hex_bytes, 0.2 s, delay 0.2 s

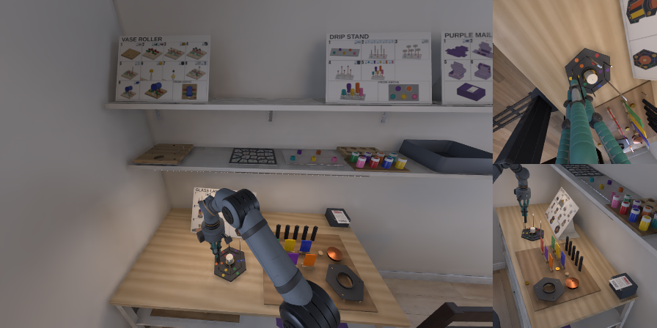R -147 759 510, 0 100 1, -13 -1 99, 12. Base. Camera 918, 0 47 88, 100 0 0

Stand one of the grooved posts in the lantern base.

80B80082F800800800F2B800800800
